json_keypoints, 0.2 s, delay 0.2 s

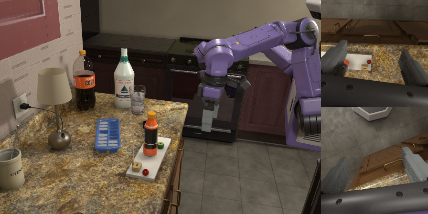R 488 -113 161, -29 8 -95, 5 100 7, 94. L 397 432 282, 0 0 -100, 0 100 0, 94. Base. Camera 278 1272 701, 29 -86 -42, -94 -34 5
{"right": {"points": [523.2, -123.6, 275.3, 485.1, -170.2, 156.9, 491.2, -56.7, 165.1]}, "left": {"points": [396.6, 432.3, 402.2, 396.7, 489.5, 282.3, 396.7, 375.5, 282.1]}, "base": [0.0, 0.0, 0.000]}

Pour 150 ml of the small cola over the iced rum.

{"right": {"points": [523.4, -122.2, 275.8, 485.2, -168.8, 157.4, 491.5, -55.2, 165.6]}, "left": {"points": [396.0, 433.4, 402.1, 396.0, 490.5, 282.1, 396.1, 376.5, 282.1]}, "base": [0.0, 0.0, 0.136]}
